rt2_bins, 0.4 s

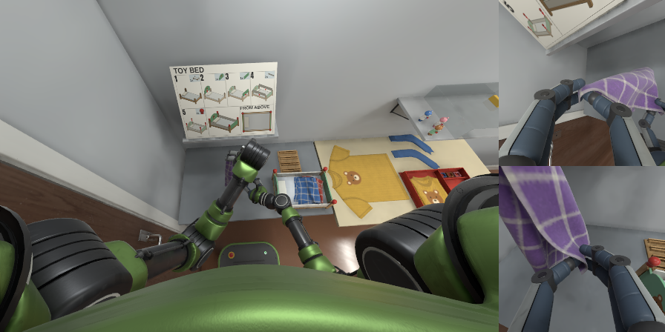R 467 -27 215, 84 29 -45, 33 -95 1, 0, tips 0 -5 146, 12 5 147, -12 5 147. L 492 51 405, 48 62 -62, -1 -70 -71, 0, tips 0 4 146, 12 -4 147, -12 -5 146. Base. Camera 97 -5 1063, 47 -3 -88, -6 -100 0

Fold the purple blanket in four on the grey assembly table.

0 125 125 134 111 136 144 255 128 128 128 128 128 128 128 128 128 123 140 127 135 131 92 255 128 128 128 128 128 128 128 128 128 128 128 128
